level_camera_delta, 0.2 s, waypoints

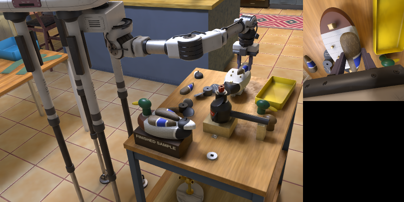R 388 669 1294, 0 100 -1, 84 0 -55, 41. Base. Camera 1635, -6 53 84, 99 11 0

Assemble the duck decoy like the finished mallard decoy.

R496504499500500500490 B500500500
